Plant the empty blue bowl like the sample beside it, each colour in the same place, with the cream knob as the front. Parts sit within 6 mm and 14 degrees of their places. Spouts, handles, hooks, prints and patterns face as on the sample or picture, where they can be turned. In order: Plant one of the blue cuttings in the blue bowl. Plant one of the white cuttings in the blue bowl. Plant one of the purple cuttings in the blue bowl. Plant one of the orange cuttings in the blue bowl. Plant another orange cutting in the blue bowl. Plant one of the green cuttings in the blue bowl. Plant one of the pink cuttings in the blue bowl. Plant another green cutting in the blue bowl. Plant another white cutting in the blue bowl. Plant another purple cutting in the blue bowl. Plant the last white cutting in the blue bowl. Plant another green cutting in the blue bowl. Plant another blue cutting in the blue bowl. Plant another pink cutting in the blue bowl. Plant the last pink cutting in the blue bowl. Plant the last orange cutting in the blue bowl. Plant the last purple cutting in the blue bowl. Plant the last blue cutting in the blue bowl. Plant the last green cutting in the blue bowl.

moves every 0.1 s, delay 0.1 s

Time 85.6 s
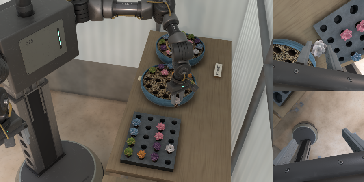C543 R412705397500600500437500422110e355632422 L553786542500600500417500445034e533694594

L510498561e495495553
L510499561
L510500560
L510502561
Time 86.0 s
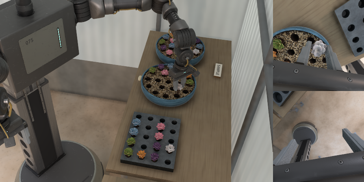C543 R412705397500600500437500422110e354631421 L558786568500600500417500445034e531693614

L510503560
L510504557
L508504551
L506503538
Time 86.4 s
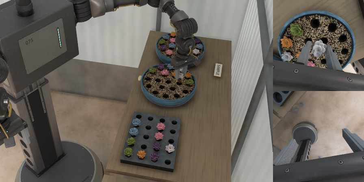C543 R412705397500600500437500422110e354631421 L561787586500600500417500445034e525694629

L504502524
L502501511
hold
hold
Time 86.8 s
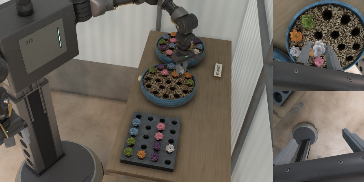C543 R412705397500600500437500422110e355631421 L562788593500600500417500445034e524695633

L500500500
hold
L500505501
L500514500
L500525500
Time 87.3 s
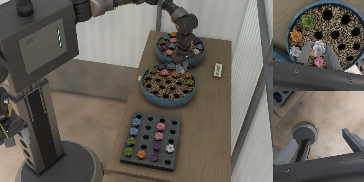C543 R412705397500600500437500422110e355631421 L562790593500600500417500445034e524696633

L500532500e505510492
L500533500
L500528500
L500521500
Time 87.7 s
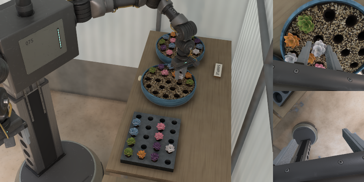C543 R412705397500600500437500422110e355632422 L562800593500600500417500445034e525700630

L499514500
L499508500
hold
L500501500
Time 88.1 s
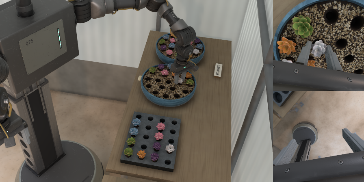C543 R412705397500600500437500422110e355632422 L562805593500600500417500445034e526702629

hold
hold
L500500500500500500512
hold
hold
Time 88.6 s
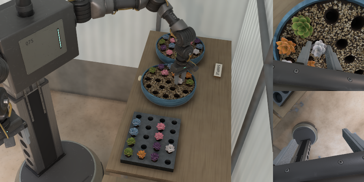C543 R412705397500600500437500422110e355632422 L562805593500600500417500445046e526702628

hold
L500496500
L500488500
L498479493
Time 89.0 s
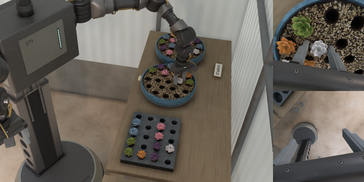C543 R412705397500600500437500422110e355632422 L562803593500600500417500445046e526701629

L494472482
L489473466
L485481453e510490477
L482490445500500501506
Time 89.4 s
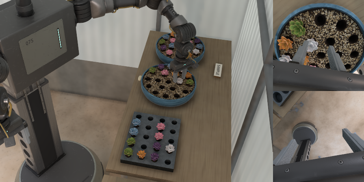C543 R412705397500600500437500422110e355632422 L559795582501600500417500445046e527698626

L482494441
L482497441
L482498442
L481499443e510500454
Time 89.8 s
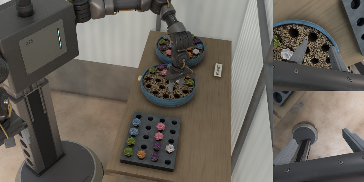C543 R412705397500600500437500422110e355632422 L551793558500600500417500444052e531697611

L481500442e508500451
L481501443e506501450
L482502442
L482502442
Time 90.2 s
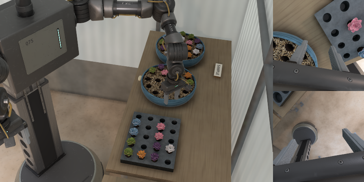C543 R412705397500600500437500422110e355632422 L545794539500600500417500445052e533698592

L482503442
L481504442
L481505443e490506446
L482506442e487506443
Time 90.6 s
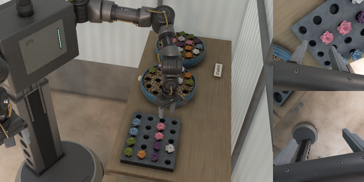C543 R412705397500600500437500422110e355632422 L538795517499600500417500445052e531701572

L482507443e483505444
L483509446
L484510450
L487510460
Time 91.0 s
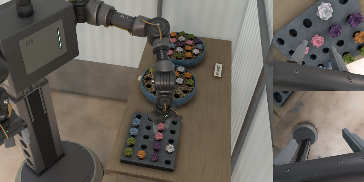C543 R412705397500600500437500422110e355632422 L531798496499600500417500445052e524703551

L491508472
L495506484
hold
hold
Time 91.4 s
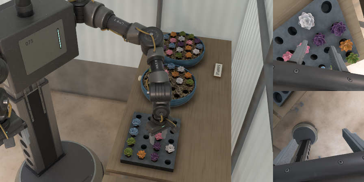C543 R412705397500600500437500422110e355632422 L529801488500600500417500445052e519706543

hold
hold
L500507500
L500516500
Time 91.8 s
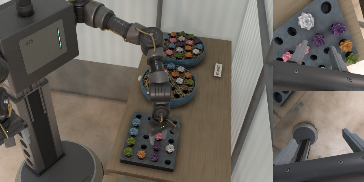C543 R412705397500600500437500422110e355632422 L529801488500600500417500445052e519706543

L499525501
L500527501500500500497
L500523500
L500516500500500500497
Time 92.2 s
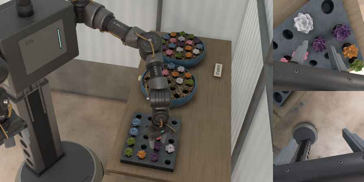C543 R412705397500600500437500422110e355632422 L529811489499600500417499445049e517713541

L500508500
L499503500500500499497
hold
L500500500500500500497
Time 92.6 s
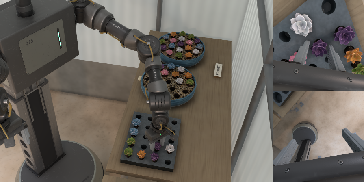C543 R412705397500600500437500422110e355632422 L528813488500600500417500445040e516714541

hold
L500500501500500500497
hold
L500500500
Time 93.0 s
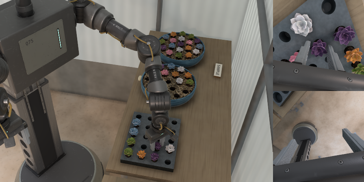C543 R412705397500600500437500422110e355632422 L529813489500600500417500445038e516714541

hold
L500500500500500500497
L500500500500500500496
L500500500500500500508
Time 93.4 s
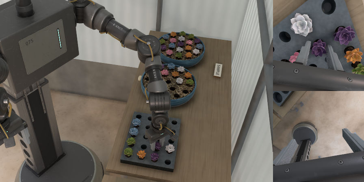C543 R412705397500600500437500422110e355632422 L529813488500600500417500445035e516714541

hold
L500500500500500500508
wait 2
L500491500
L500481501
L501465507e513475512
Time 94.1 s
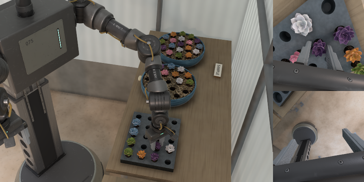C543 R412705397500600500437500422110e355632422 L529810488500600500417500445034e517713542

L502456516e517467523
L505455531e523466537
L507462544500502501500e525472547
L510472555500503501500e525478556
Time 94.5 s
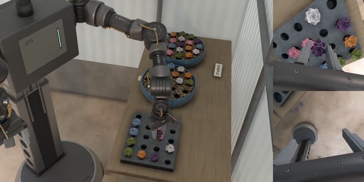C543 R412705397500600500437500422110e355632422 L531793501501600500416500446034e525701554

L511479559500504501500
L511485561501504501500
L510489561501505500500e512480557
L510490561500505500500e508479558
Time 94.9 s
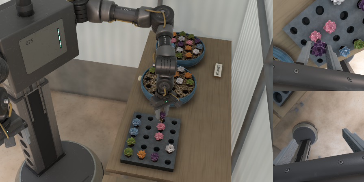C543 R413705397500600500437500422110e355632422 L535788520500600500414500450034e532695576

L510493562500504500500
L510495563500504501500
L511497562501504501500
L511498562501505500500
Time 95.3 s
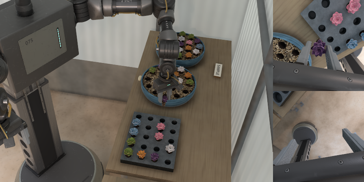C543 R412705397500600500437500422110e355631421 L539786544500600499411499455034e533691599

L511499562501505500500
L510500562500504500500
L510501562500504500500e485499554
L510502562500504500500e482503552
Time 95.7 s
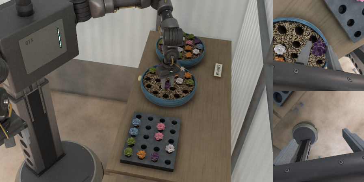C543 R412705397500600500437500422110e354631421 L543786570500600500408500461034e529691620

L511503561500505500500
L511504558500504500500
L510503552500504499500
L506503540501503500500
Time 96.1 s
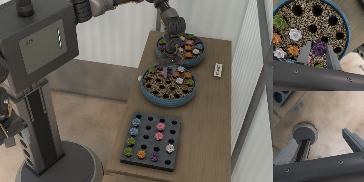C543 R412705397500600500437500422110e355632422 L547787591500600499406500466034e521694638

L504502526501503500500
L502501512
hold
hold
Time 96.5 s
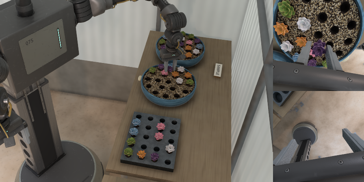C543 R412705397500600500437500422110e355632422 L548787596500600500405500468034e518694643

hold
hold
L500509500
L500520499
L500530499
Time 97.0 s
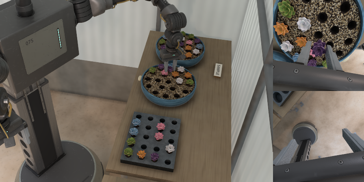C543 R412705397500600500437500422110e355632422 L548791596500600500405500468034e519695642

L501533499
L500531500
L500526501
L499518501
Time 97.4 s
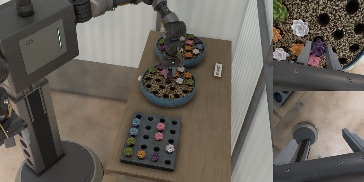C543 R413705397500600500437500422110e355632422 L548801595499600500405499468034e521699638

L499511500
L500505499
L500502500
hold
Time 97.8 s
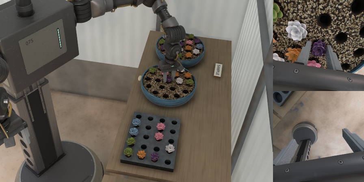C543 R412705397500600500437500422110e355632422 L548805595500600500405500468034e521701638

hold
L500500500500500500511
hold
hold
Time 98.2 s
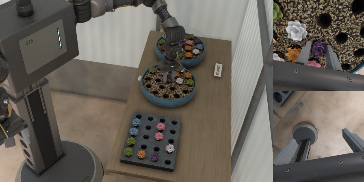C543 R412705397500600500437500422110e355632422 L548805596500600500405500468045e521701638

hold
L500496500
L500488500
L500479493e500489501
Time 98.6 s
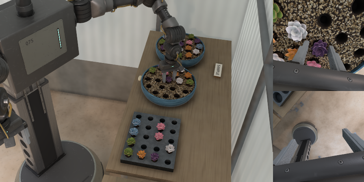C543 R412705397500600500437500422110e355632422 L548805596500600500405500468045e521700638

L499473480
L498474463500499500500
L498481450500498500500
L498489442500497500506
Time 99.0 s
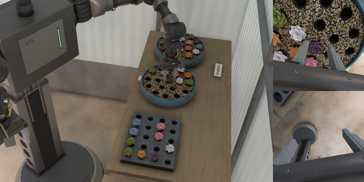C543 R412705397500600500437500422110e355632422 L548795584500600500406500467045e524696632

L498494440500497500500
L497497439500496500500e518496447
L497498440500496500500
L497499439500495500500
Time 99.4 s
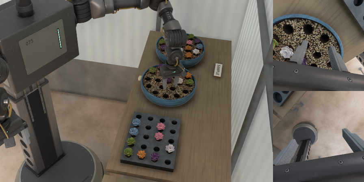C543 R412705397500600500437500422110e355631421 L547793564500600500407500463051e531695613

L498500439500495500500
L498501439500496500500
L498501439500496500500
L498502440500496500500e499504441
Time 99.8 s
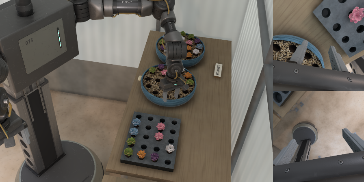C543 R412705397500600500437500422110e355631421 L546793541500600500409500458051e533697591

L497503440499495500500e496504442
L498504440499496500500
L498505440500496500500
L498506439500496499500
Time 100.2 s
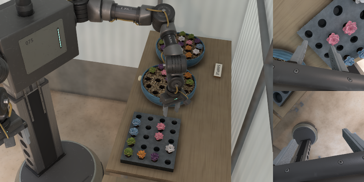C543 R412705397500600500437500422110e355631421 L545795518499600500412499452051e530699568

L497508440500495499500
L497509442499495499500
L498511447500496500500
L499510458500496500500
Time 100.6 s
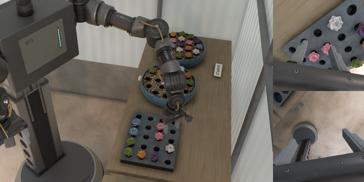C543 R412705397500600500437500422110e355631421 L544798494500600500415500447051e520705545

L500509470
L501505484499498499500
L501503493
hold
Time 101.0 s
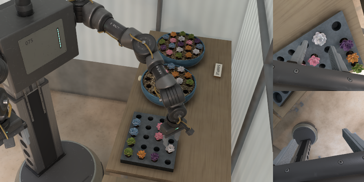C543 R412705396500600500437500422110e355631421 L543801485500600500417500444051e512709534

hold
hold
L499507500
L499515500
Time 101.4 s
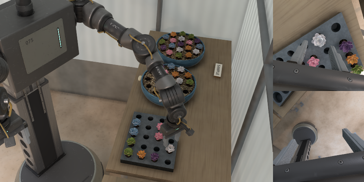C543 R412705397500600500437500422110e355631421 L544801486500600500417500444051e512709534

L499525501e493517493
L501527501500500500497
L500523500
L500515499
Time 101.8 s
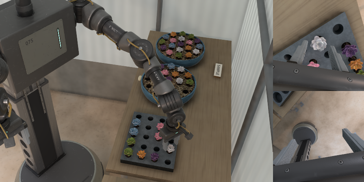C543 R412705397500600500437500422110e355632422 L543811486500600500417500444051e508716531

L500508499
L500503500500500500497
hold
L500501501500500500497
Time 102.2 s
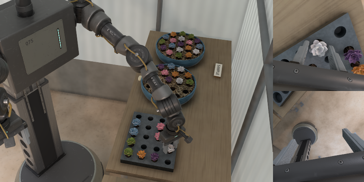C543 R412705397500600500437500422110e355632422 L543813485500600500417500444045e506718529

hold
L500500500500500500497
hold
hold
